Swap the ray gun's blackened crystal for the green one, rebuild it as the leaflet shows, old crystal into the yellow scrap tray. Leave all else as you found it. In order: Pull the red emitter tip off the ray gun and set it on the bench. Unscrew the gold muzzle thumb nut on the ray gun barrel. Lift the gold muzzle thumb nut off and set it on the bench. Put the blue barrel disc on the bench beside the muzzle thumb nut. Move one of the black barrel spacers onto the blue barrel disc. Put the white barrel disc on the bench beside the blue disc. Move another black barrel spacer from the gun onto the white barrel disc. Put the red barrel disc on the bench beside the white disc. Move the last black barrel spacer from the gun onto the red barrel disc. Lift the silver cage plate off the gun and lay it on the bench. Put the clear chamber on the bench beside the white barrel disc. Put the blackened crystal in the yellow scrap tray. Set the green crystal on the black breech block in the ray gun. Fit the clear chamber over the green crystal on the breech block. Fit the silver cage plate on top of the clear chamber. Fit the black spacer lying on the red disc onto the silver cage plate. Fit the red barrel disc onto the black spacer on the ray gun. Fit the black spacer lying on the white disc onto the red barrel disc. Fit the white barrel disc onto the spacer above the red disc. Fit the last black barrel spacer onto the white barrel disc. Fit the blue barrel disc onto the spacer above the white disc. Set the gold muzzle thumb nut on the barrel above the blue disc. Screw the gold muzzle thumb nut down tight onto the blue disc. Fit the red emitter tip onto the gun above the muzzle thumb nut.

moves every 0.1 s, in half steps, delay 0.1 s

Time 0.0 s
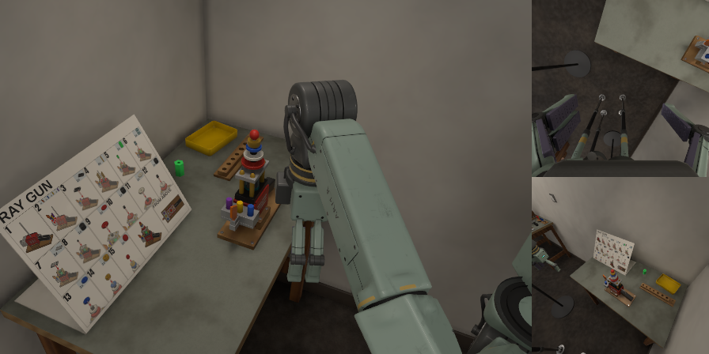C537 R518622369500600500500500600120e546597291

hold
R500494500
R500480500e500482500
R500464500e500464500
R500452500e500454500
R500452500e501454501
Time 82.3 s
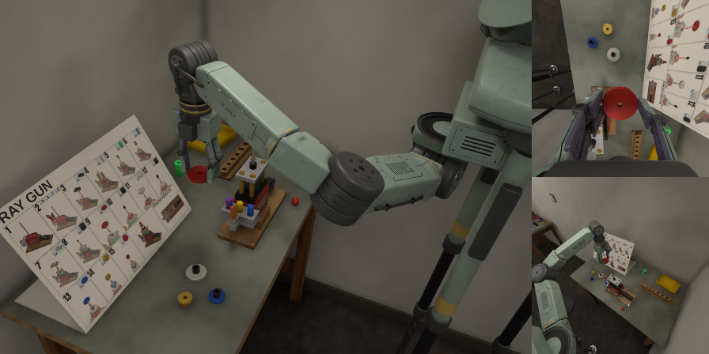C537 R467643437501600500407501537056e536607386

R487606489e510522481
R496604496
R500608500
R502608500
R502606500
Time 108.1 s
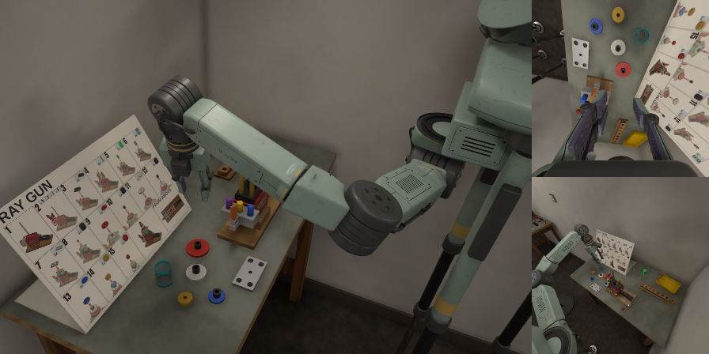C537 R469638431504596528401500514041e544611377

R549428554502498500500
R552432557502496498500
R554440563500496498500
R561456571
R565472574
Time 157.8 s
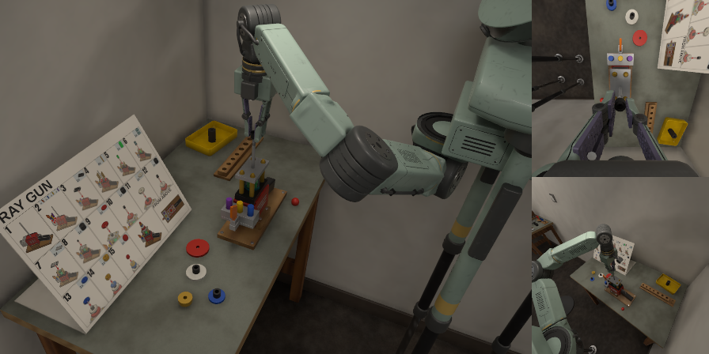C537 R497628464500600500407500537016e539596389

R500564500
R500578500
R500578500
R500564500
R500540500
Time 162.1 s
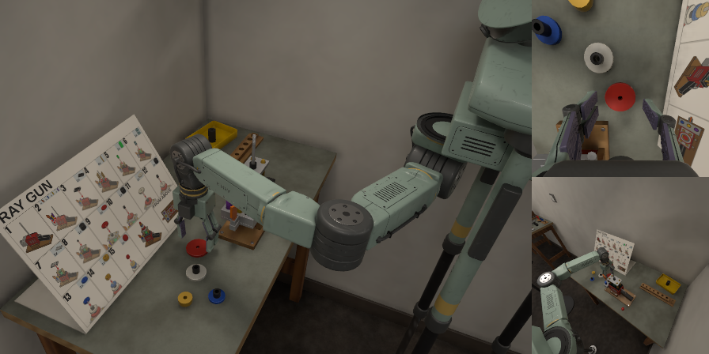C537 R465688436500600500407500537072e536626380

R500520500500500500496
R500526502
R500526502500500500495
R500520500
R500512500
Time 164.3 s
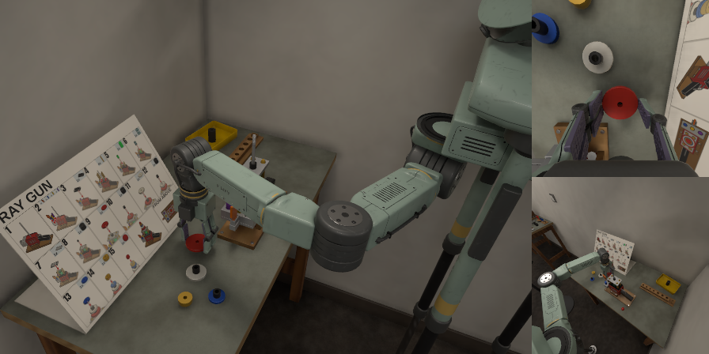C537 R465687436500600500407500537056e536625380

R500396500
R500392500
R500396500
R502396502
R507396505
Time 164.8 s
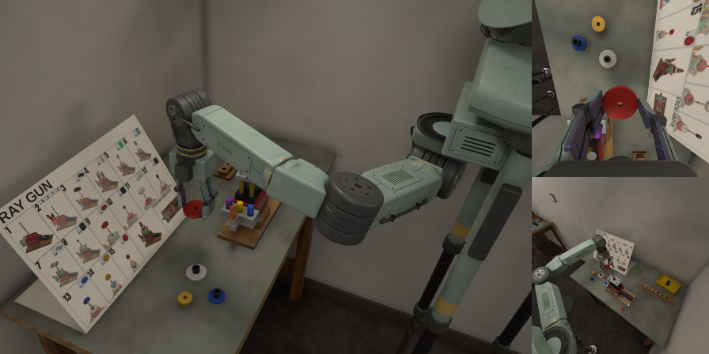C537 R465656436500600500407500537056e537609384

R518402516
R531406529
R544416538
R550420542
R555428547
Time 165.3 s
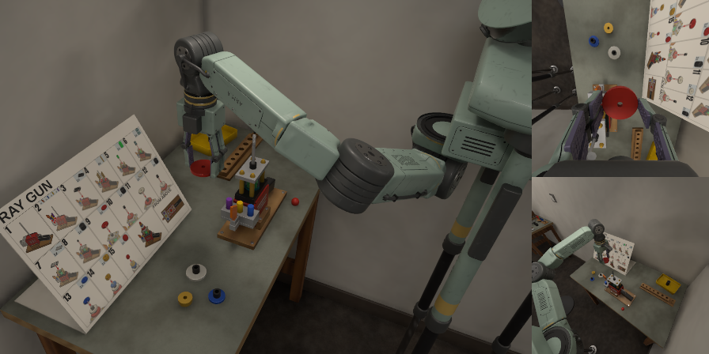C537 R473631443499600500407500537056e540596388

R559440553
R568464560
R574486563e498494504
R568500558e488510503
R557506551e486514503
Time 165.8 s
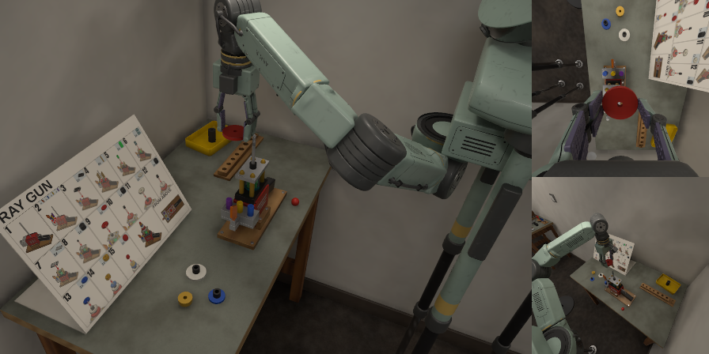C537 R489620456499600499407500537056e542591390

R535516533e490512501
R518522516
R506518503
hold
hold
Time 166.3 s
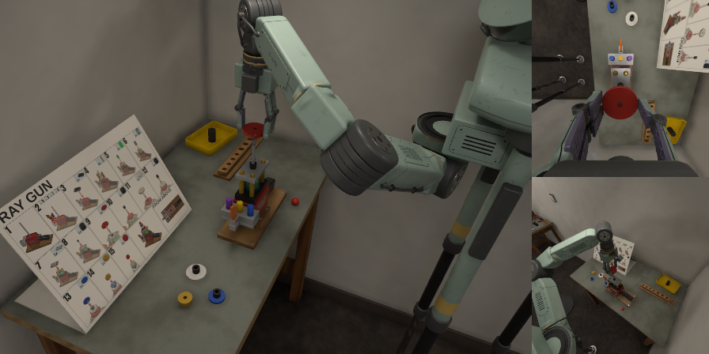C537 R498623464500600500407500537056e540593390

hold
R498502500
R498504500
R500506500
R500506500
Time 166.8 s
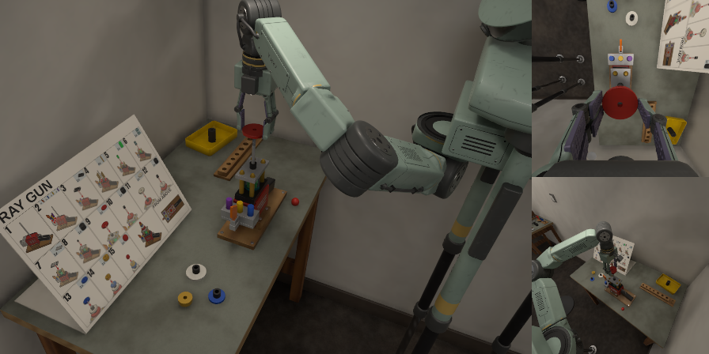C537 R498624464500600500407500537056e539594390

R500506500
R500506500
R500508500
R498508500
R498508500
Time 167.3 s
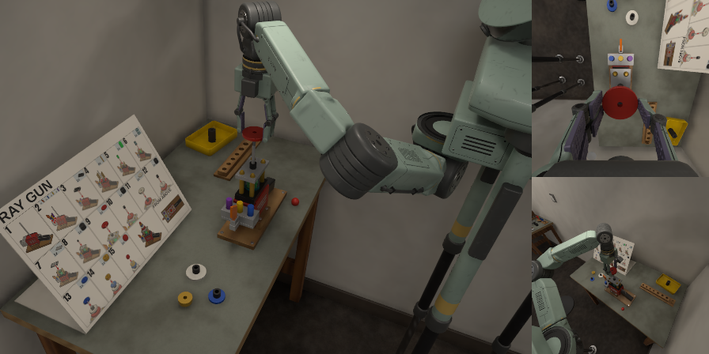C537 R498626464500600500407500537056e539595390

R500508500
hold
R500502500
hold
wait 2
R500514500
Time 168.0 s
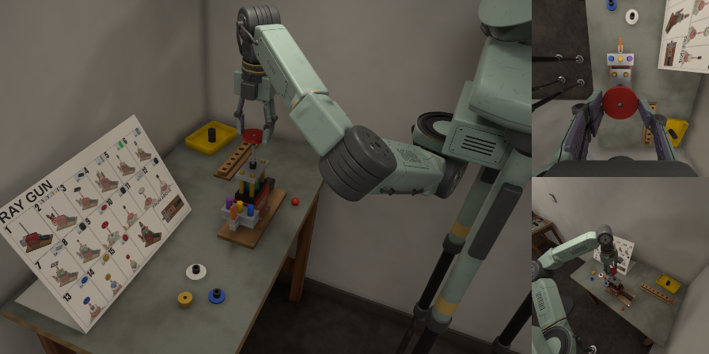C537 R497627464500600500407500537056e539595389

R500530500
R500552500
R500568500
R500568500
R500556500
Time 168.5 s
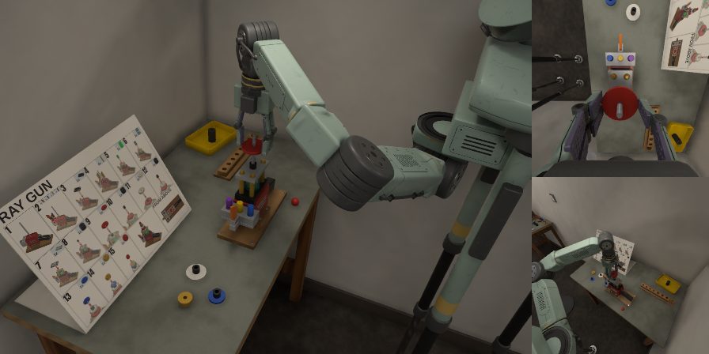C537 R497639464500600500407500537056e538602386

R500534500
R500516500500500500512
hold
hold
R500500500
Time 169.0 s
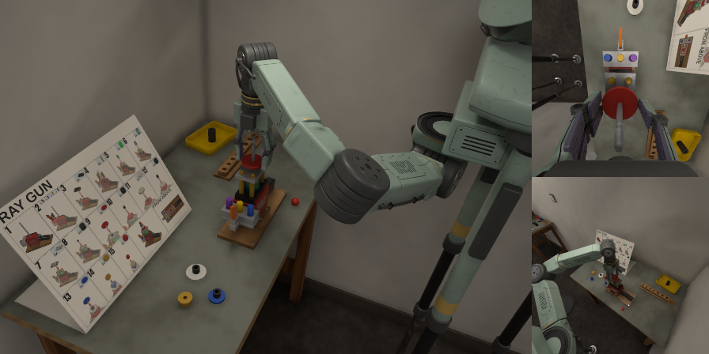C537 R497646464500600500407500537066e538604386

hold
hold
R500484500
R500464500
R500434500
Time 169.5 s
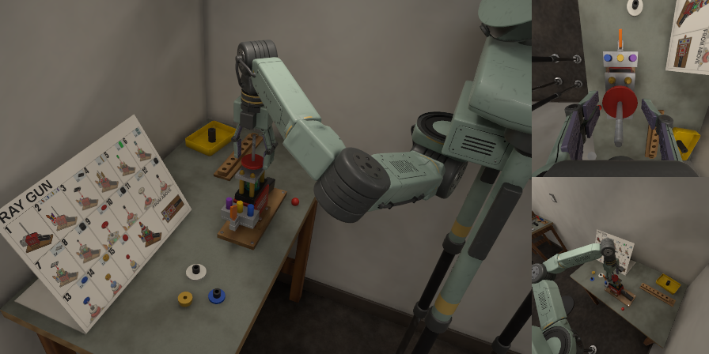C537 R497642464500600500407500537068e538602386

R500412500
R500412496
R493424489500500500495
R479450470
R467476449500500500490
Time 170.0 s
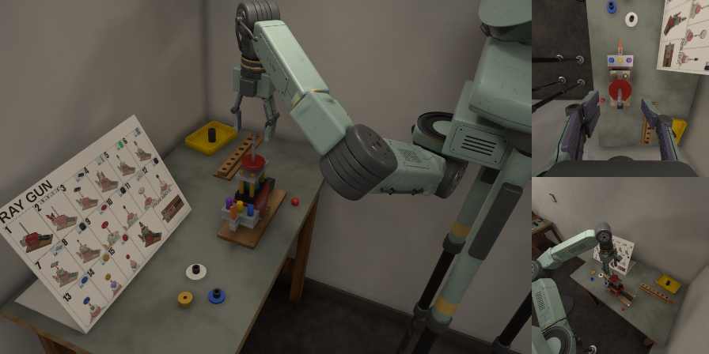C537 R496622461500600500407500538063e540594389

R453498428
R446512417500500500491
R446532417
R453552424498500500492e519520472
R458570436e519522472
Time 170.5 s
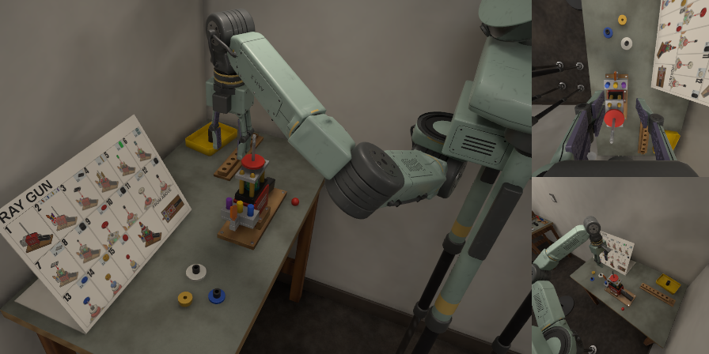C537 R484626442500600501407500538050e542599384

R462580441500498502493e511538471
R465586445e514530473
R465586445500500500493e516514480
R467586445
R467586449500500502495
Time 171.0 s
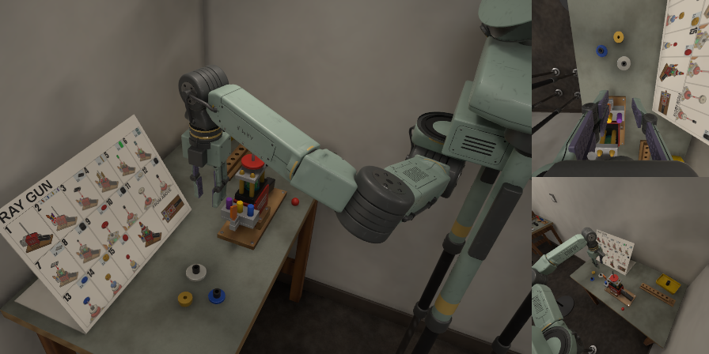C537 R473650425501600500407501537036e546607376

R469592453
R476594462
R484600475
R491598487
R497584494
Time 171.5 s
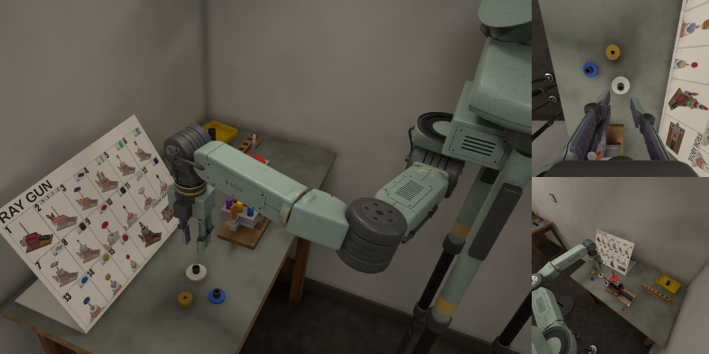C537 R467676417500600500407500537032e546621373

R500566498
R500538500
R500516502
hold
R500500500
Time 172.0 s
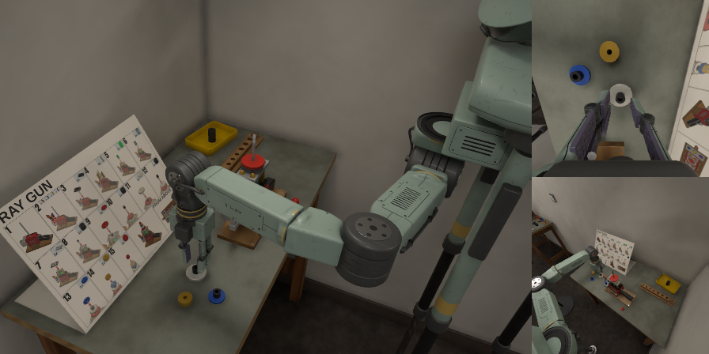C537 R467686416500600500407500537032e546626372

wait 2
R500510500500500500497
R500520500
R500528500500500500497
R500526502500500500494
R500520502
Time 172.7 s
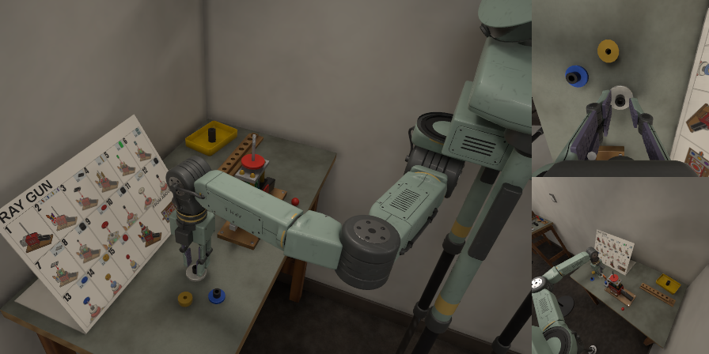C537 R467690416500600500407500537027e546628372

R500510500
hold
hold
R500500500500500500489
hold
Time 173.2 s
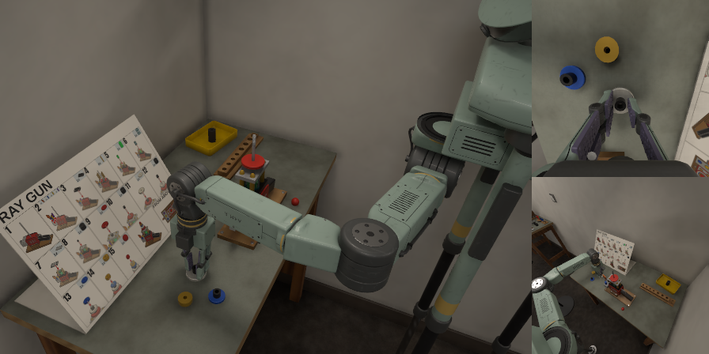C537 R467692416500600500407500537022e546629372

hold
hold
hold
hold
R500484500
R500464500
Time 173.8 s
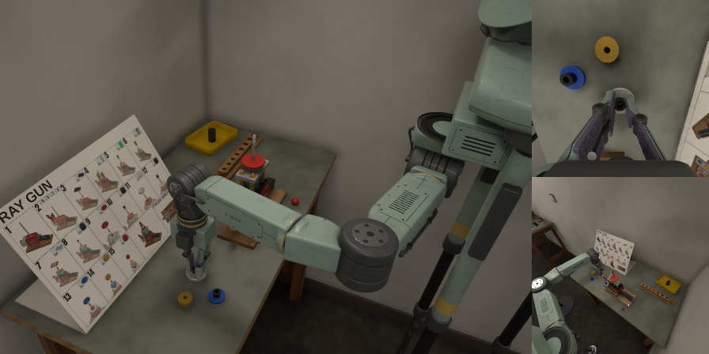C537 R467692416500600500407500537016e546628372

R500436500
R500412500
R503396506
R507396511
R514400523
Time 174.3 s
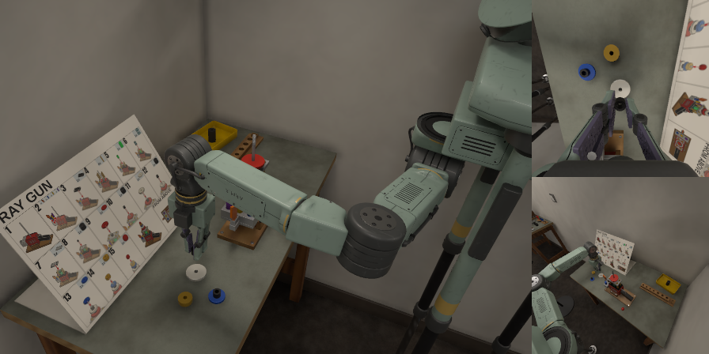C537 R468671417500600500407499537016e546617373

R521404532
R528408544
R531410549
R533416553
R535414553
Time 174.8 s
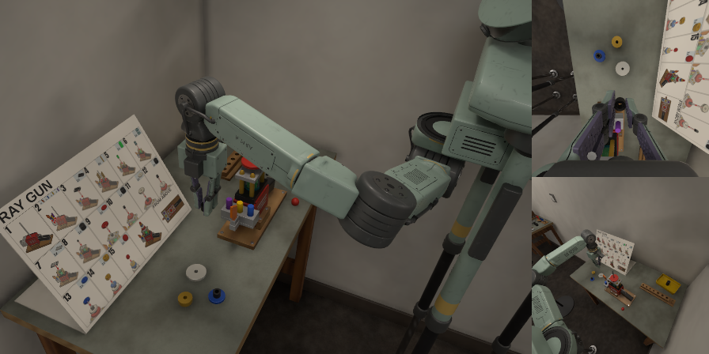C537 R474645428499600500407499537016e547603378

R533416551
R533418555
R538424563e487470529
R545438568e479486528
R549460578e480488526
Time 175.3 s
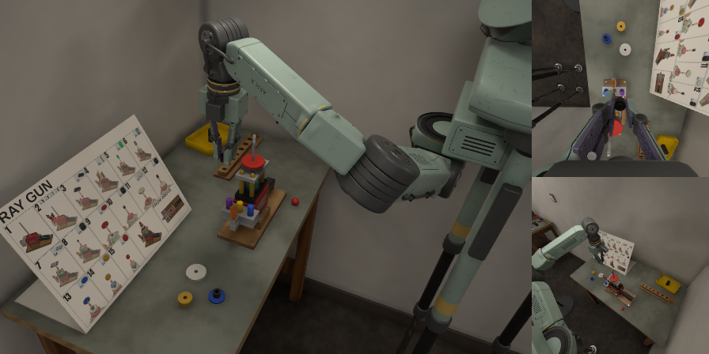C537 R484623443499600500407499537016e544594385

R552480582e484482528
R551494578
R542504564
R526514542
R512522521
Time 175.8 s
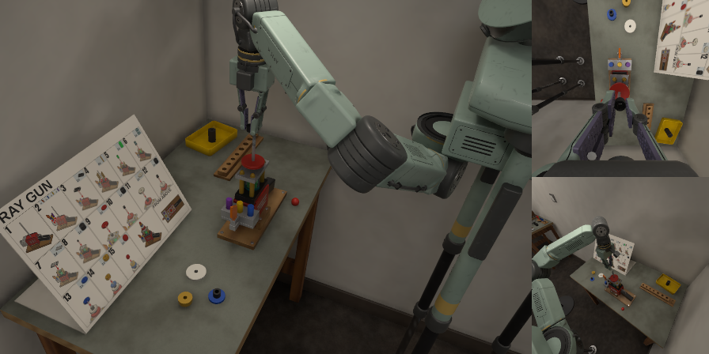C537 R497620462500600500407500537016e541590391

R503516506
R500506500
hold
hold
hold
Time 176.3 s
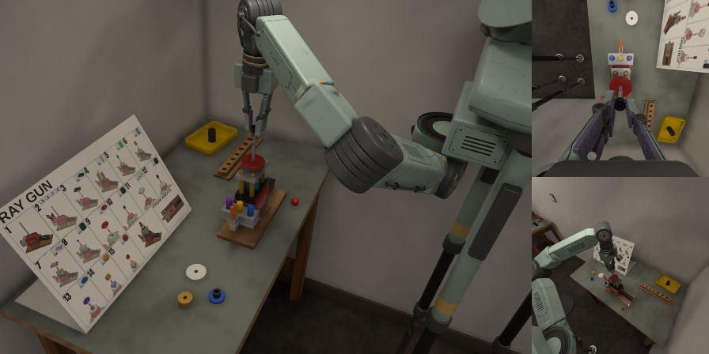C537 R498623464500600501407500537016e541591390

R500504500
R500510500
R498510500
R500510498
R500508500
R500508500
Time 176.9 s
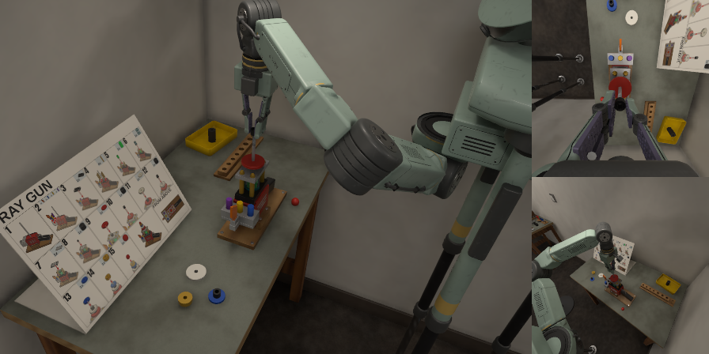C537 R498625464500600500407500537016e541593389

R500508500
R500508500
hold
hold
hold
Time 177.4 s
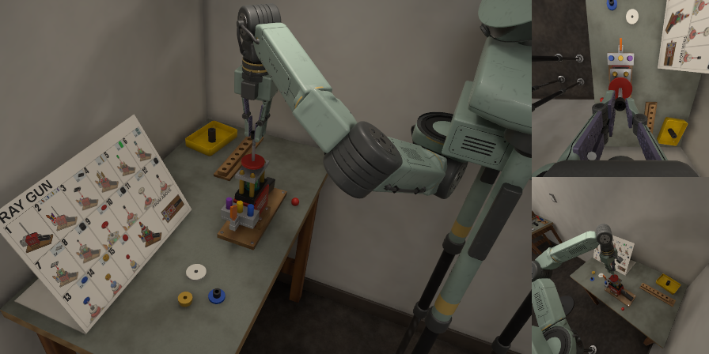C537 R498627464500600500407500537016e541593389

R500510500
R500526500
R500548500
R500562500
R500560500
R500550500
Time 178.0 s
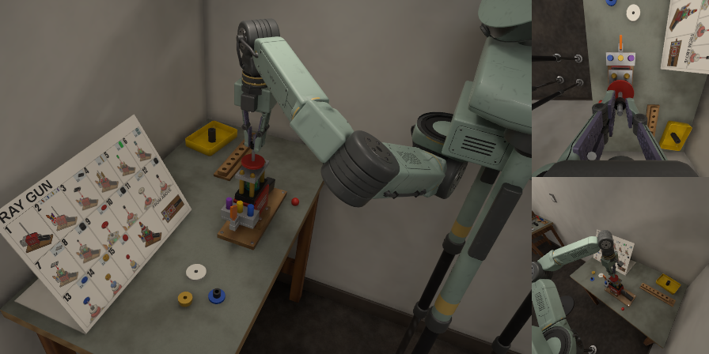C537 R498637464500600500407500537016e540599386

R500530500
R500514500500500500511
R500504500
hold
hold
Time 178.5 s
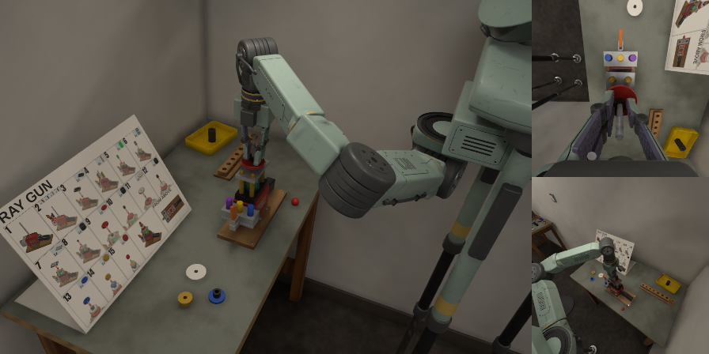C537 R497643464500600500407500537027e539601386

hold
hold
R500484500
R500464500
R500436500
R500416498
